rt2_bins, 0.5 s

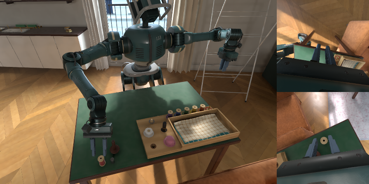R 650 -366 83, 50 -13 -85, -22 -98 1, 34. L 320 424 184, 1 1 -100, 100 1 1, 16. Base. Camera 1037 -274 666, -78 16 -61, 23 97 -3

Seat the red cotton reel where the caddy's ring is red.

0 128 128 123 128 128 128 175 128 128 128 128 128 128 218 128 128 128
